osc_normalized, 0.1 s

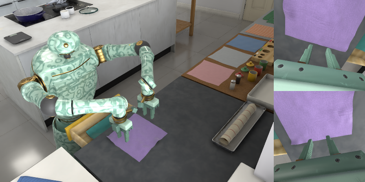R 643 -58 844, 3 0 -100, 100 8 3, 40. L 631 147 846, 0 0 -100, -100 -6 0, 40. Base. Camera 1297 -563 1734, -58 55 -60, 72 69 -6

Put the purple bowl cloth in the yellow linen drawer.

[0.000, 0.000, 0.000, 0.000, 0.000, 0.000, 0.28, 0.001, -0.004, -0.003, -0.006, 0.003, 0.002, 0.28, 0.000, 0.000, 0.000]
